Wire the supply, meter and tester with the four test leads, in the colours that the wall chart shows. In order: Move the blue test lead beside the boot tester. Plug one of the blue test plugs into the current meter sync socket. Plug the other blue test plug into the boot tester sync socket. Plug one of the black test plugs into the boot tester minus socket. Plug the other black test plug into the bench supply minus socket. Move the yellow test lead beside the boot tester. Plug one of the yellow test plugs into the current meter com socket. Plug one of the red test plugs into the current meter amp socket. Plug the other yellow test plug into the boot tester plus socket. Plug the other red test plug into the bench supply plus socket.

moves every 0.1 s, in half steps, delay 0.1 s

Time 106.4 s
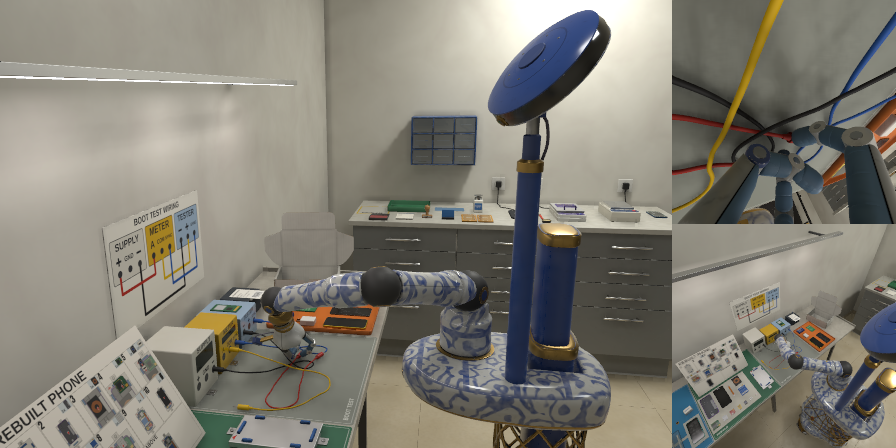C514 R469689608517589542534455582027t500528602i516509632m484509633e525610542

R502508501
R500504500
hold
hold
Rt500500501
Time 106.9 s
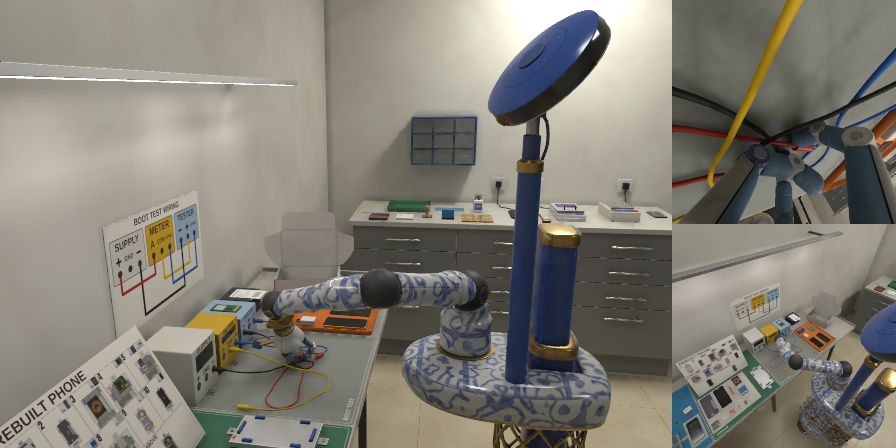C514 R468691608517589542534455583027t500528601i516509632m484509633e524611542

Ri491495502m509495502
Rt500500501i490494499m511494498
Ri488493495m513493494
Ri486492488m514492487
Rt500500499i486492487m514492487
Rm515494487
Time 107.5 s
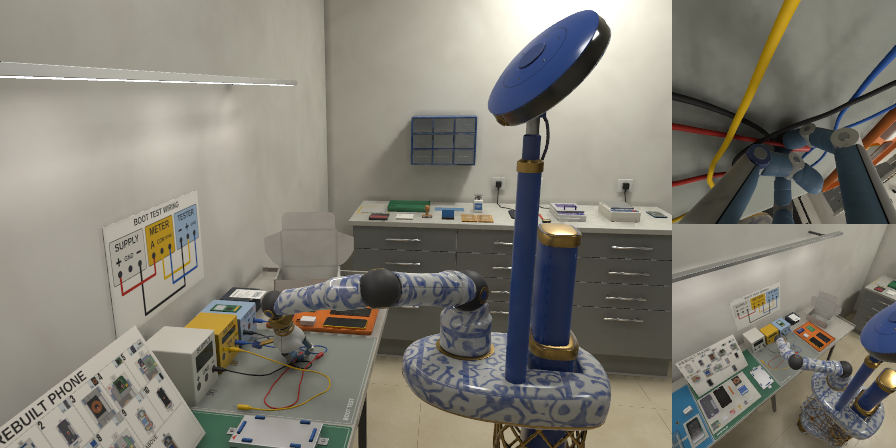C514 R468691608517589542534455583014t500528602i508501631m492502631e524611542

Rm517498487
Rm517500487
Ri486499490
hold
hold
R500482500500496500500
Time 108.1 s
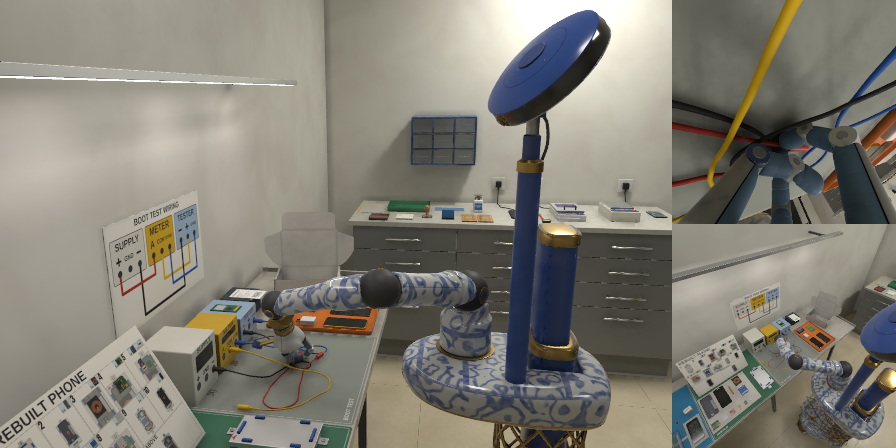C514 R468691608517589542534455583014t500529601i508499629m492499629e524611542

R498464499500490500500
R494454495500472500500
R484452491500454500500
R473458482500440500500e534456485
R463468476501432498500
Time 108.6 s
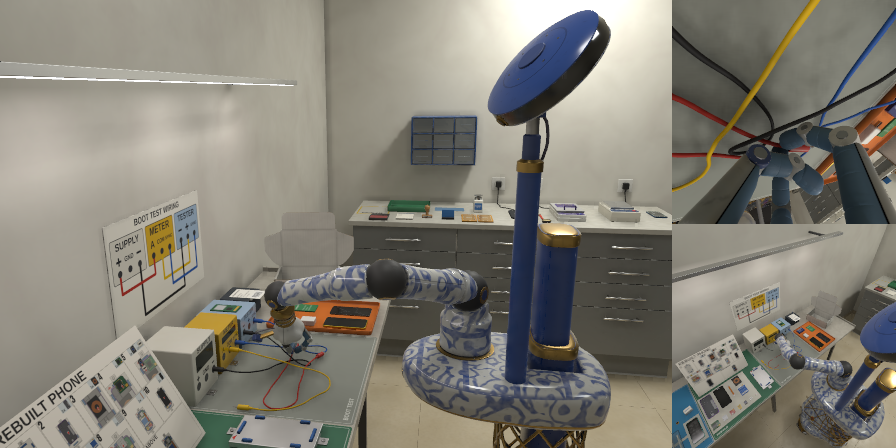C514 R467683607509589544517455588014t500528601i508499629m492499629e529603541

R458480473501428498500
R458488473500428500500
R459494474500426500500
R458500473500426500500
R457502474500426500500
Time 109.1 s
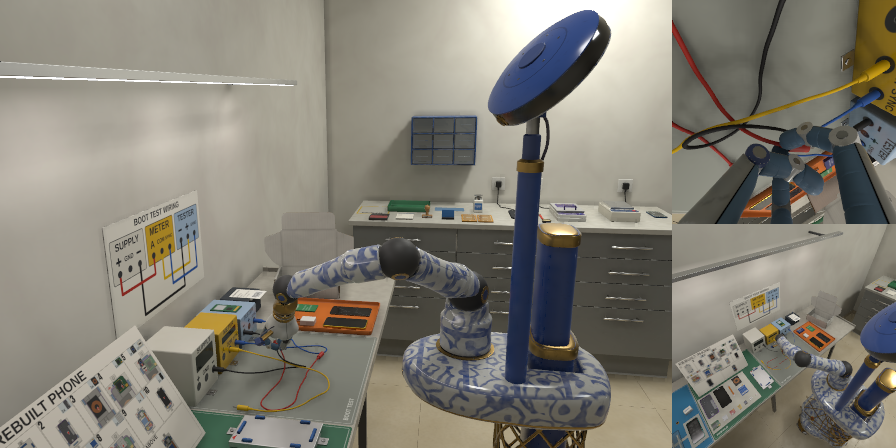C514 R455678600480589541460455579014t500529601i508499629m492500629e535591542

R457504474497428500500
R455506476497428500500
R451508478498430499500
R448510483500438500500
R450512490497452500500
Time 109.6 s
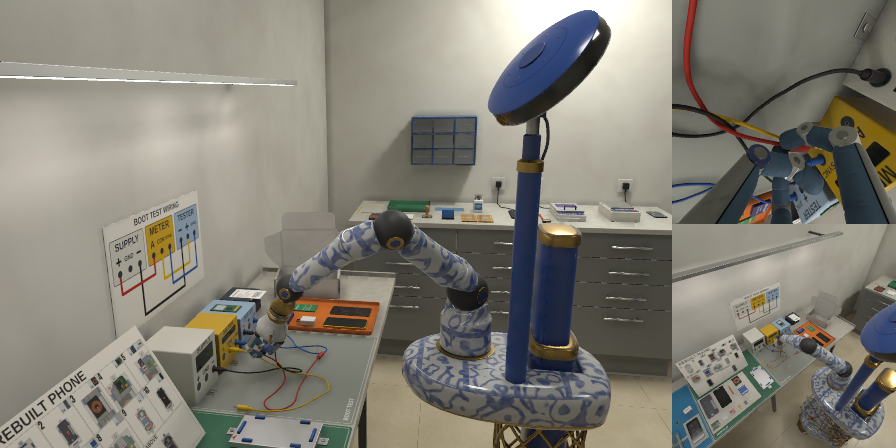C514 R442679593460589520419455538014t500528601i509499629m492500629e532579559

R460514497497470500500
R470514503
R483510502e485514506
Re494506501
R499500502499498502500
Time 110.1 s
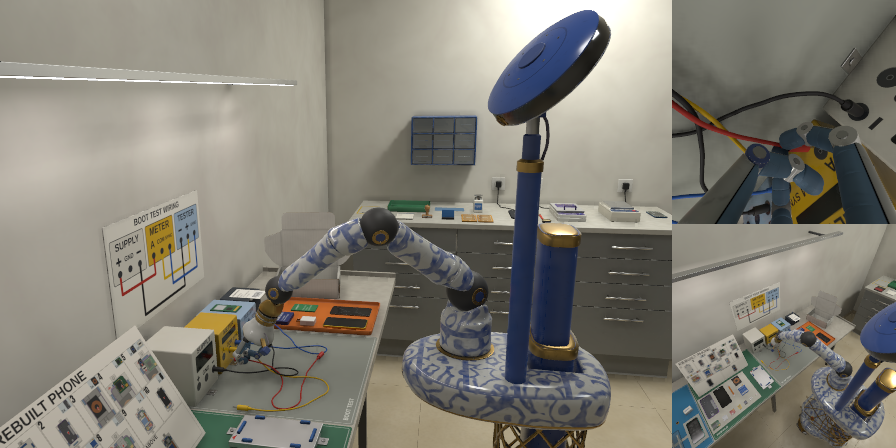C514 R433682591456589510413455517014t500529601i509499629m492500629e526581570

R502500501
hold
R500498500
R492498504
R487496507
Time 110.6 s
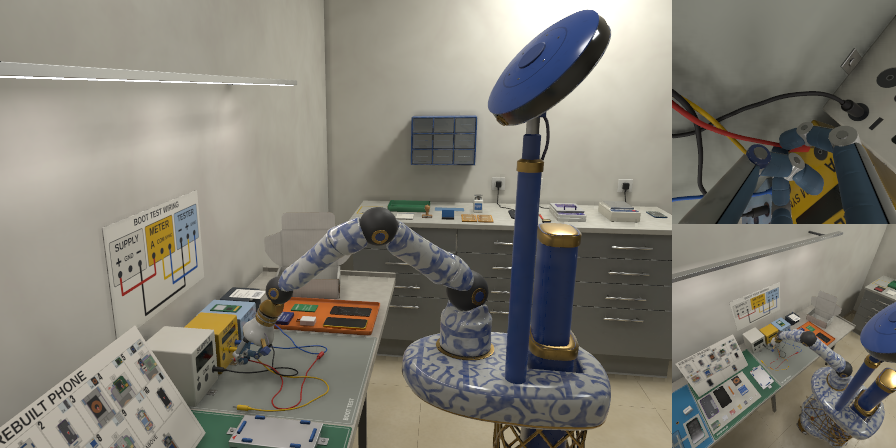C514 R432682591455589509413454517014t500528601i509499629m492499629e526580571

R484496508
R487496507
R487498507
R490502507
R489502504
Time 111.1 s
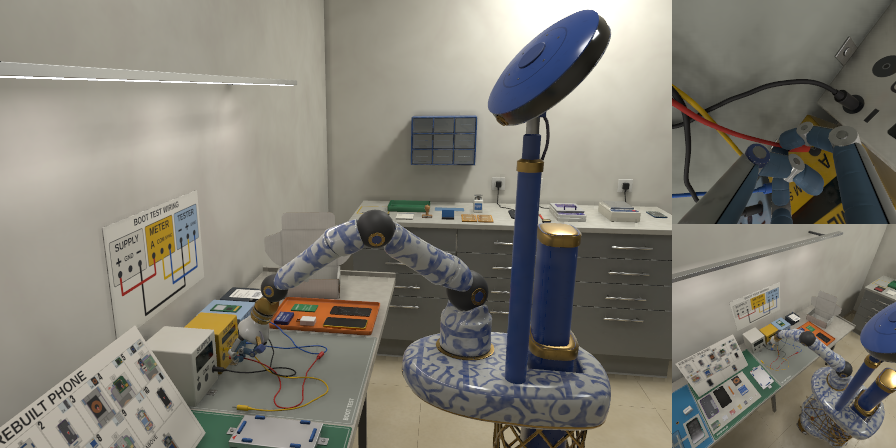C514 R429682593455589509413454517014t500529601i509499629m492499629e524583572

R490500503
R487498500
R482498501
R480498503
R479498504
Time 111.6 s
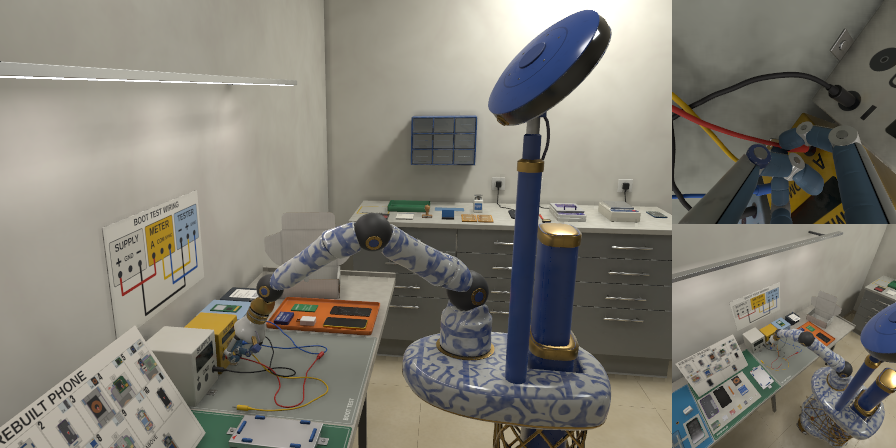C514 R426682594455589509413454517014t500528601i509498628m492498629e522585572

R476500505
R474500505i488502494
R476500505t500500501m516504491
R474500505m510504495
R476500505i487505496
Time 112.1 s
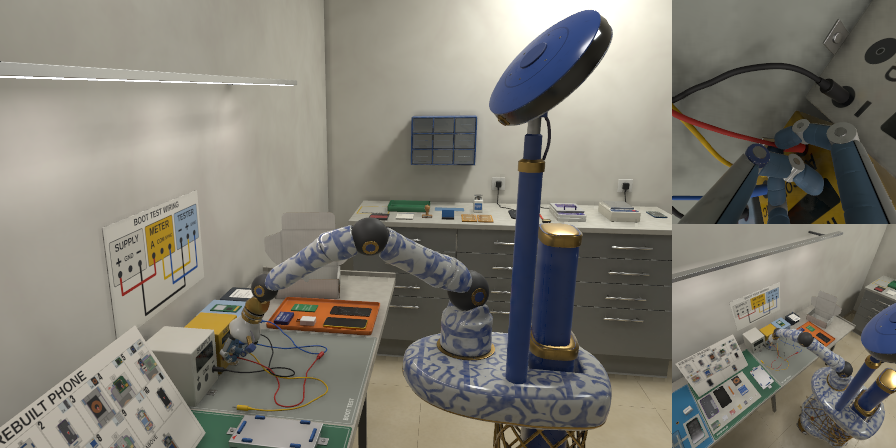C514 R423682594455589509413455517018t500529601i510493625m493493625e520588573

hold
R493500502
R506500499
R517500498t500500499
R521500499i488504495m511505495e511488488
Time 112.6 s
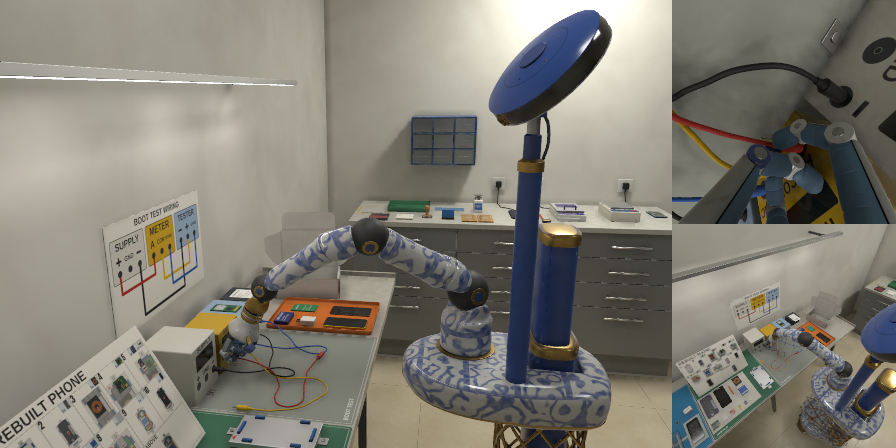C514 R422682594455589509413454517018t500528602i508493625m492493625e520587573

R516500499i488501492m512501492e507494490
Ri488498491m512498490
Rt500500501i488498492m512497490
Ri489499493m511498492
Rt500489514i500503504m500503504
Rt500462530i505507505m495507505
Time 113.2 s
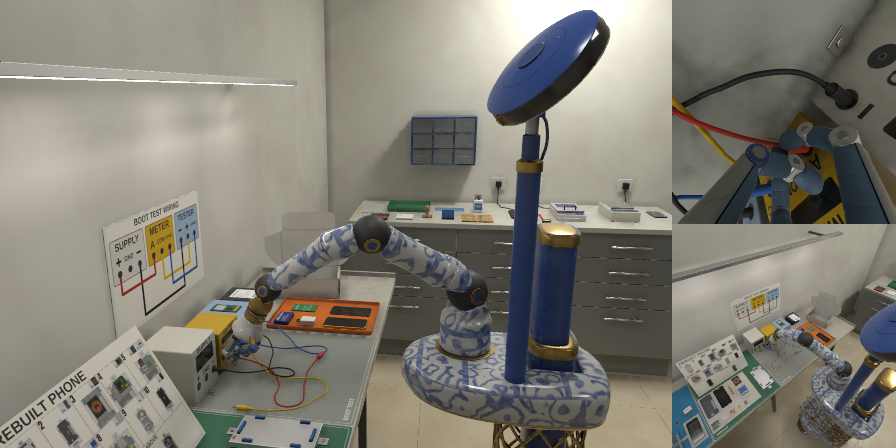C514 R425682594455589509413454517014t500529602i508499629m492499629e521586571

R504496501t500459527i510511504m490510504
R506484499i509511502m491511502
R510470493t500476509m496505500
R519456475t500483505i500502500m500501500
R528450451t500492502i498498499m502498499
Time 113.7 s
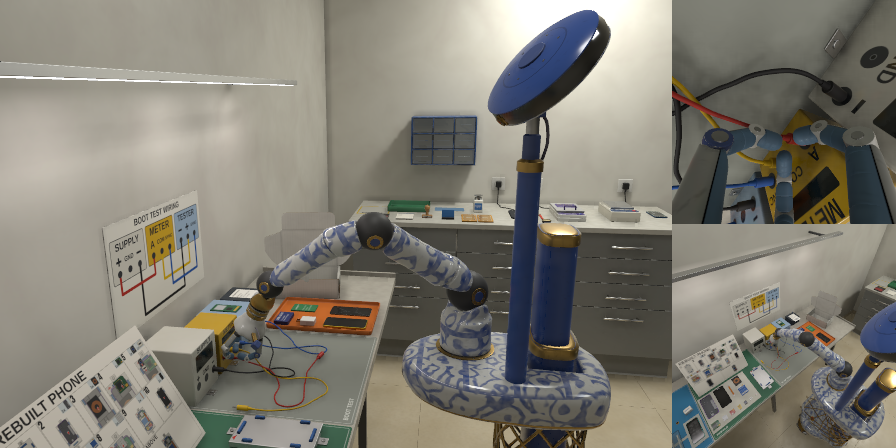C514 R426678593455589509413454517021t500486632i518511634m483511634e524583571

R531464423t500501500
R531486403t500505499
R528500393
R527506392
R527512392
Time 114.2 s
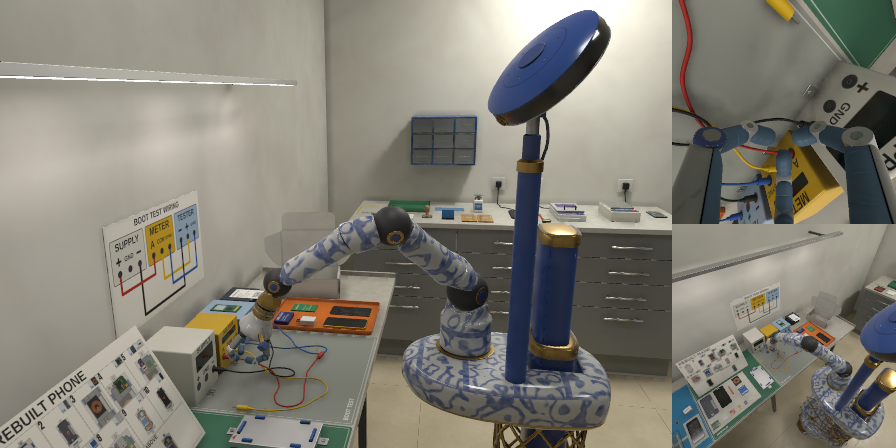C514 R434671573455589509413454517020t500482633i516509633m485509633e534578559

R527518395
R524528410
R519536429
R510540460
R504536485498500499500
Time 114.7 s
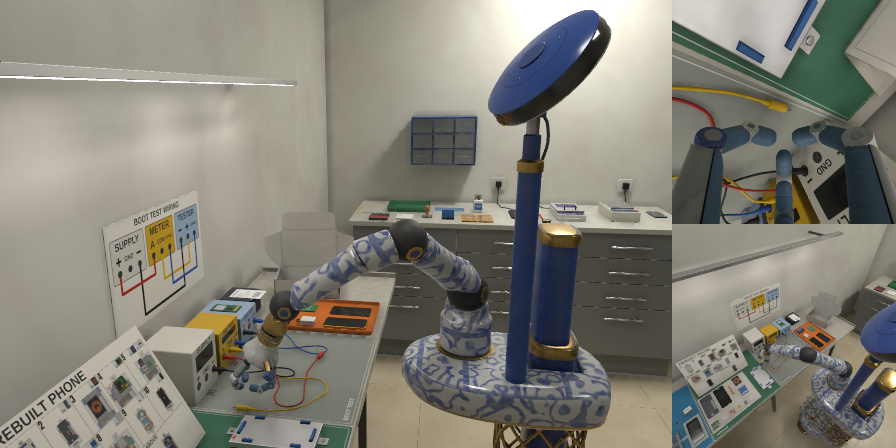C514 R441677547455589509413454517020t500482633i516509633m485509633e540583544

R501522498
hold
hold
R500500500
Rt500507504
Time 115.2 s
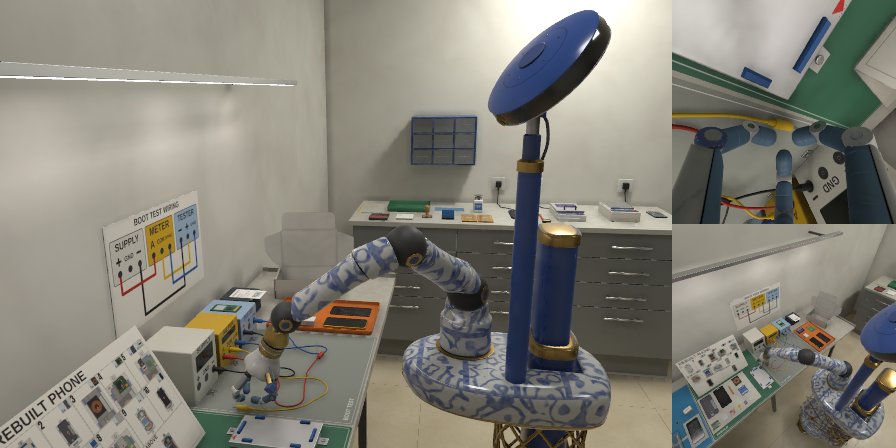C514 R442682545456589508412455517020t500482633i516509633m485509633e539585543

Rt500514503
Rt500520494
Rt500524485
Rt500523483
Rt500520481
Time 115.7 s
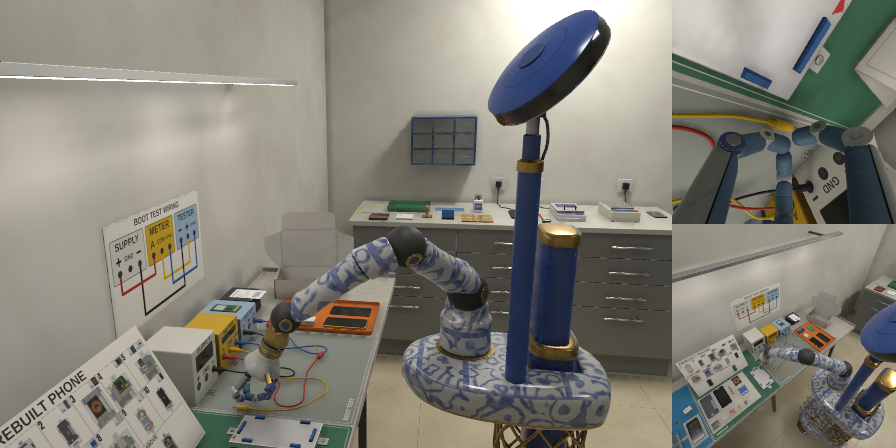C514 R441682545456589508412455517010t500503629i516509633m485509633e539585543

Rt500517479
hold
Rt500506491
hold
hold
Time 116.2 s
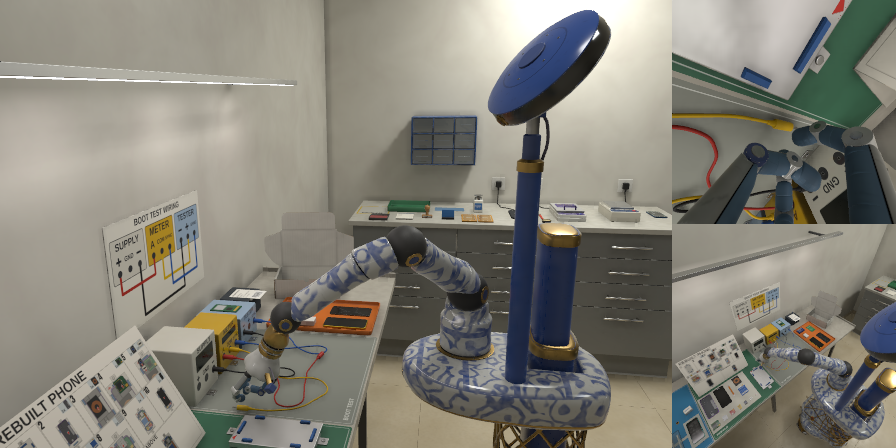C514 R441682545456589508412455517026t500527603i516509633m485509633e539585543

R506510499500504500500
R510522500502508501500
R513526500502510501500
R511524498500510500500
R508524499500506500500
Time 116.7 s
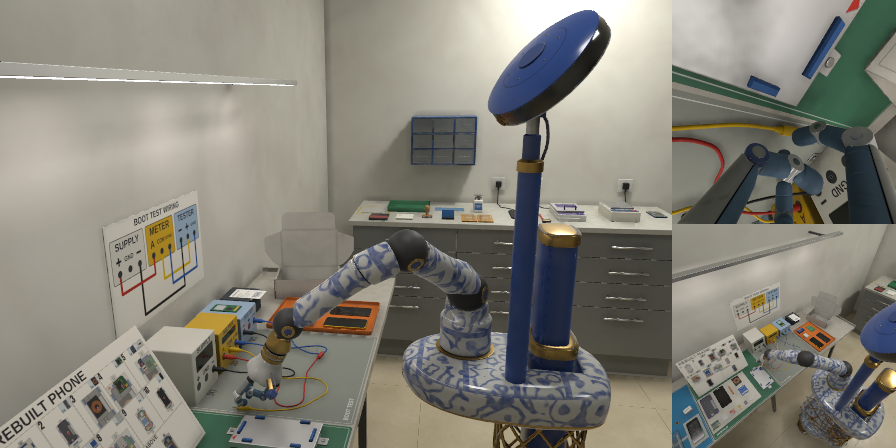C514 R443686545456589511413455521027t500528602i516509633m485509633e540588540

R503520500t500500499
R502514501
R500508500
R500504500
hold
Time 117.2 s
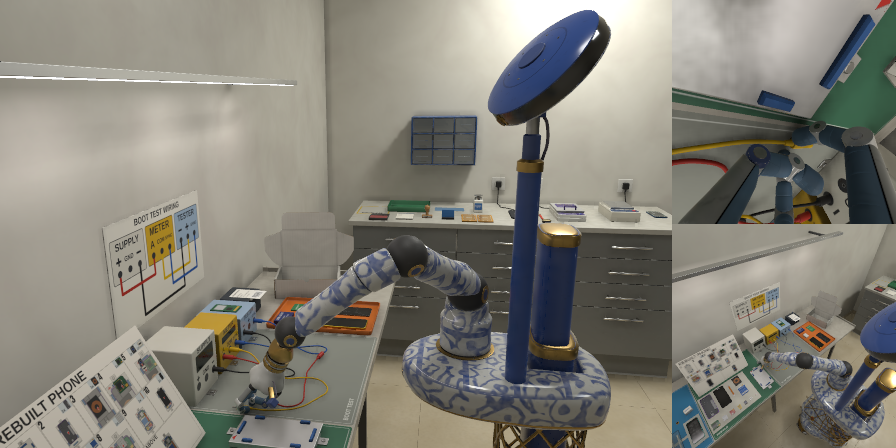C514 R444691545456589512414455523027t500528601i516509633m485509633e539590539

Rt500500501
hold
Rt500500501
Ri491495502m509495502
Ri488493496m512493496
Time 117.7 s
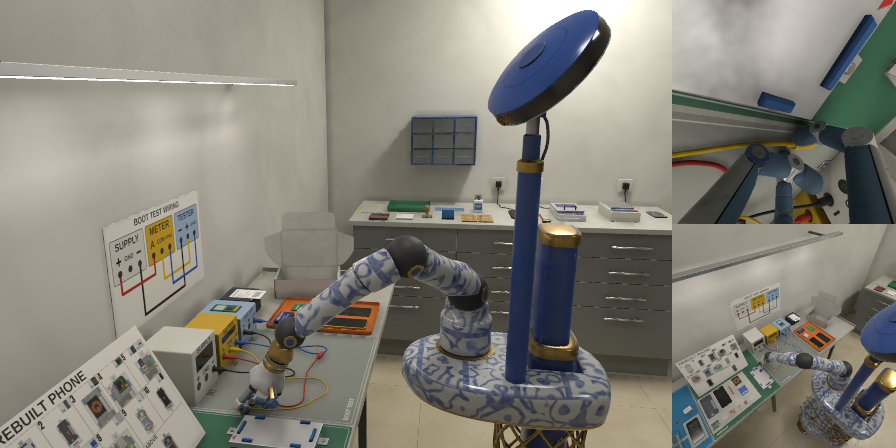C514 R444691545456589512414455523027t500528602i516509633m485509633e539590539

Rt500500499i488493494m512493494
Ri486492488m514492488
Ri486493487m515494487
Ri485495487m516496487
Ri484498487m516499487
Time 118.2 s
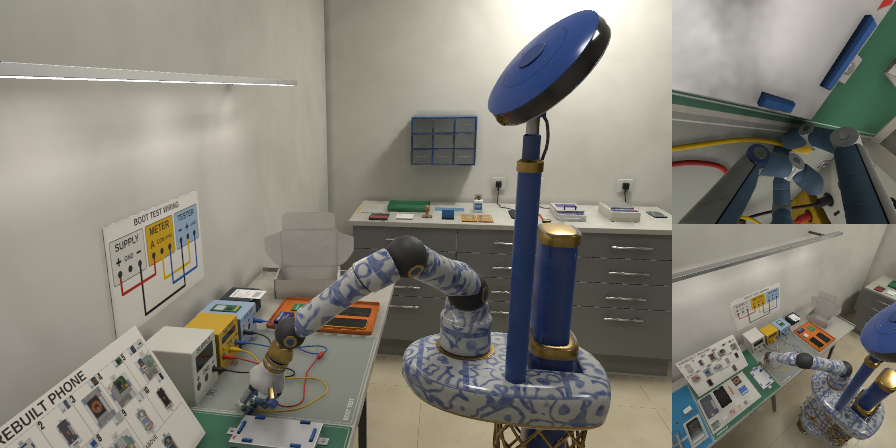C514 R444691545456589512414455523014t500528601i509500630m492500630e539590539

Rt500500501i484500488
Rm516500488
hold
hold
R500480500e509496494
R500456503e517482498
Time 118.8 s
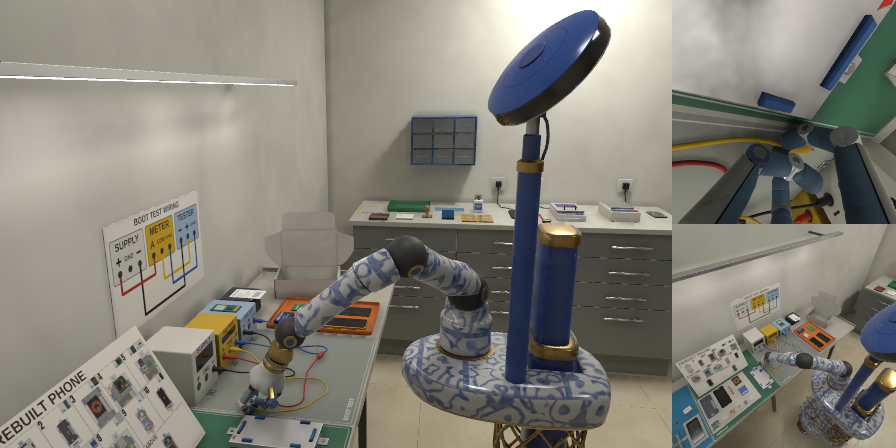C514 R444691545456589512414455523014t500528602i509500629m493499629e539590539

R503436522e519462515
R505430546e516450532
R507446573
R509468597
R511486611500498500500
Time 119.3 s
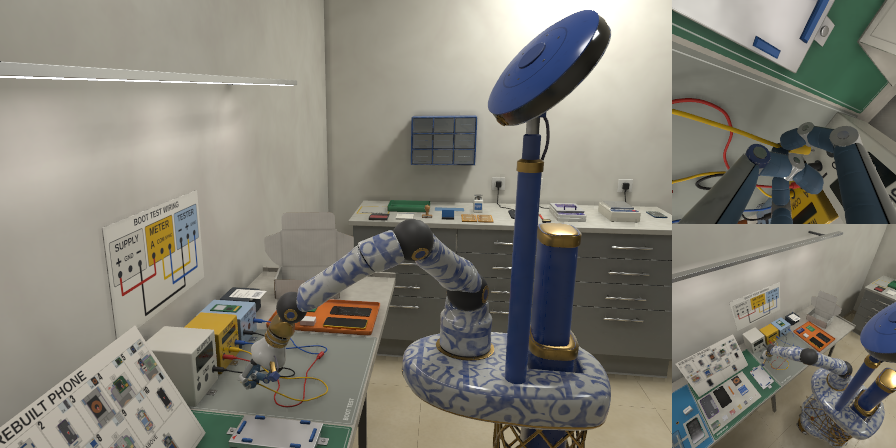C514 R445677554456589512414454523014t500528602i509500629m493499629e543580544

R512496613
R512500613501498498500
R511502611501498498500
R512502613500496497500
R512502613
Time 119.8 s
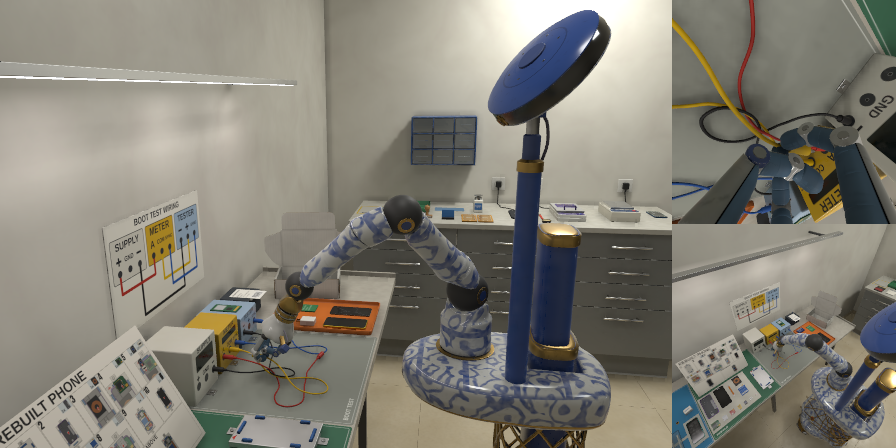C514 R448675584456589511414454521014t500528602i509500629m493499629e539571564

R512502613500498500500
R512502613500498500500
R512500613500498500500
R511502611500498500500e494498581
R505506612500498500500e491506578
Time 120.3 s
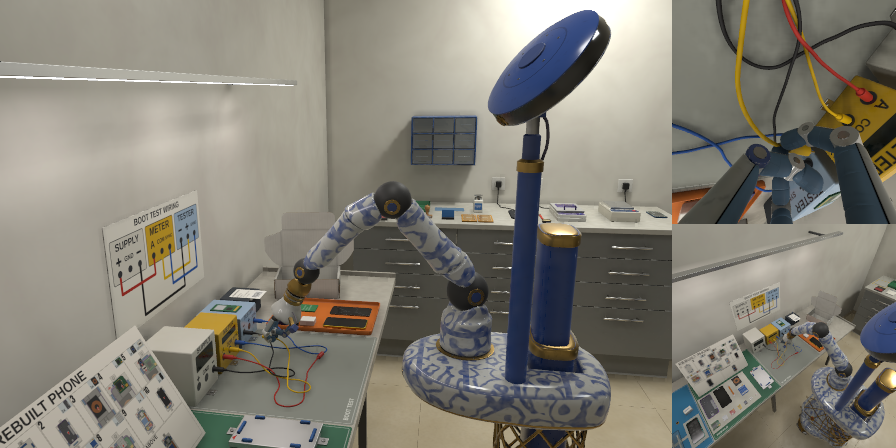C514 R451676614456589510413455519014t500528602i509500629m493499629e536567587

R496510608497498500500e486516575
R478518591
R461526568500498500500
R458526538
R465520516
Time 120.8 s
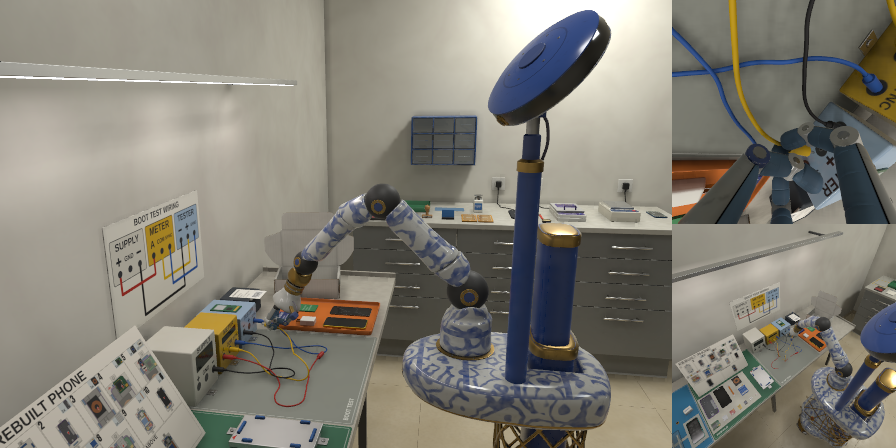C514 R447680639456589509412455518014t500528602i509500629m493499629e530573604

R482510504
hold
hold
R500498500
hold
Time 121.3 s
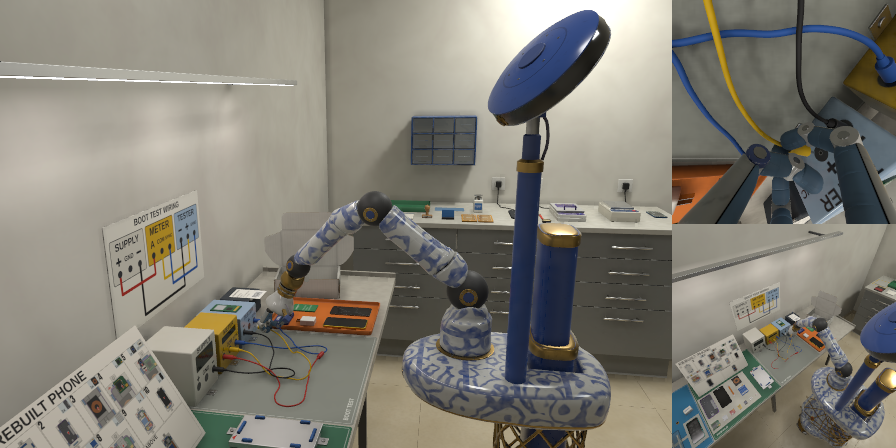C514 R442682642456589509412455518014t500528602i509500629m493499629e526577606

hold
hold
hold
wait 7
R494500501
R489498502
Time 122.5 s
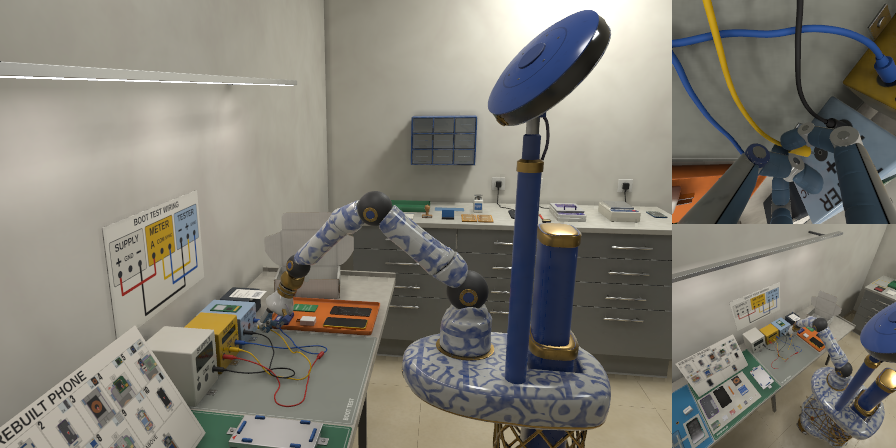C514 R442682642456589509413455518014t500528602i509500629m493499629e526577606

R485498503501498498500
R485498503
R488502503498498499500
R491502506
R491500506
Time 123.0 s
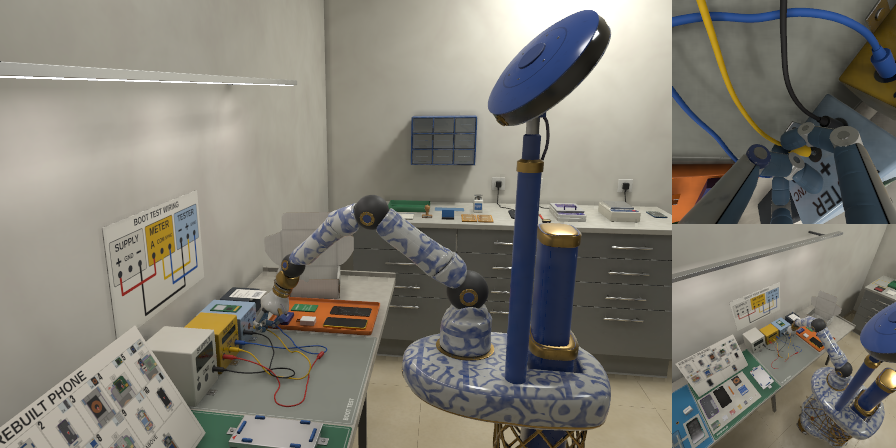C514 R439683643457590508412456517014t500528602i509500629m493499629e524579605

R490498503
R488494506
R486492509
R481494508
R478496506
